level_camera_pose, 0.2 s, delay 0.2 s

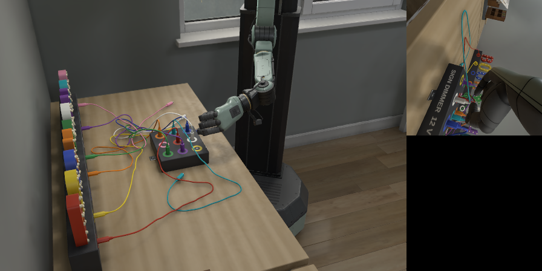R -21 735 1218, -89 40 23, -29 -9 -95, 10, tips 22 36 129, 23 77 130, 8 52 90, -14 48 80. Base. Camera 840, 0 53 85, 100 1 0
R495684555411540523471491405010t500500500i500500500m500500500r500500500 B500500500

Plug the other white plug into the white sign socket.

R495679555411540524471491405011t500499500r500500499
